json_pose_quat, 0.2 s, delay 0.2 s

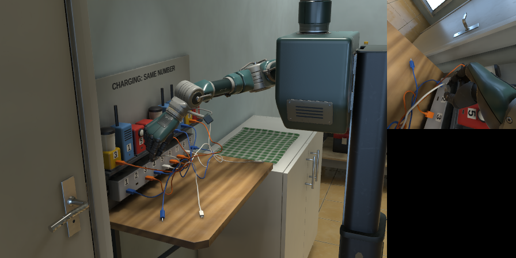R 519 10 168, 40 -5 -91, 14 99 1, 4, tips 17 34 124, 19 60 126, 7 45 63, -10 43 56, -22 42 51. Base. Camera -146 1043 625, 43 -85 -29, -90 -44 -3
{"arm": {"position": [0.519, 0.010, 0.168], "rotation": [0.207, 0.071, 0.976, -0.010], "gripper": 0.004, "thumb": [0.017, 0.034, 0.124], "index": [0.019, 0.060, 0.126], "middle": [0.007, 0.045, 0.063], "ring": [-0.010, 0.043, 0.056], "little": [-0.022, 0.042, 0.051]}, "base": [0.000, 0.000, 0.000]}

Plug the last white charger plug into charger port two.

{"arm": {"position": [0.539, 0.009, 0.124], "rotation": [0.266, 0.073, 0.961, -0.006], "gripper": 0.000, "thumb": [0.021, 0.057, 0.115], "index": [0.020, 0.037, 0.115], "ring": [-0.011, 0.042, 0.056], "little": [-0.021, 0.041, 0.052]}}
